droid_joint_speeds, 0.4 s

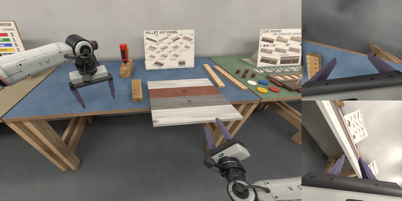R joints 66 58 -124 127 -40 -91 -119, 491 -275 28, 99 -13 -11, 3 -52 85, 56. L joints 93 35 -89 74 -97 90 -111, 600 249 85, 15 8 -98, -50 87 0, 128. Torso joints 258. Base. Head 0 40. Camera 155 0 456, 77 0 -64, 0 -100 0

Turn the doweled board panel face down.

[-0.17, -0.08, 0.03, -0.11, -0.38, 0.08, -0.59, 0.56, 0.00, 0.00, 0.00, 0.00, 0.00, 0.00, 0.00, 0.00, -0.001, 0.000, 0.000, 0.000, 0.00, 0.00]
